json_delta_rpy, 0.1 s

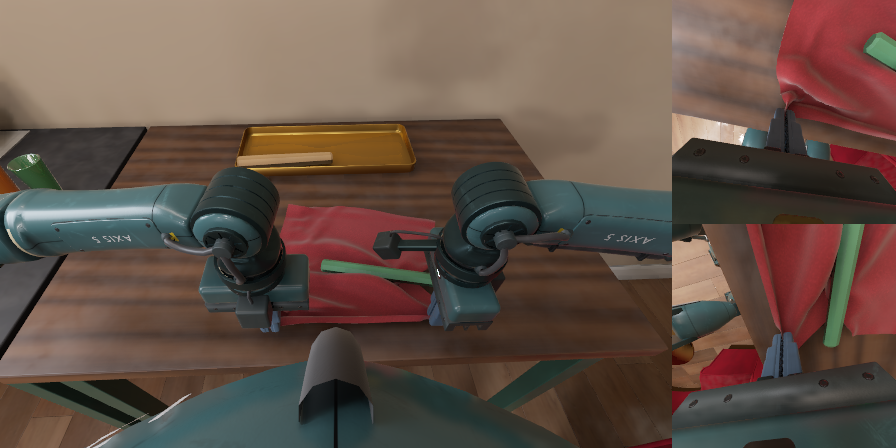R 310 -139 28, 0 0 -100, 100 3 0, 2. L 298 88 31, 0 2 -100, 4 -100 -2, 2. Base. Head 0 48. Camera 108 0 436, 67 0 -74, 0 -100 0

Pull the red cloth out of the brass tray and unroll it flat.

{"right": {"position": {"x": 5.0, "y": -15.2, "z": 7.6}, "rotation": {"roll": 0.1, "pitch": -0.7, "yaw": 0.0}, "grip": 0.03}, "left": {"position": {"x": 4.6, "y": -15.1, "z": 7.9}, "grip": 0.05}}
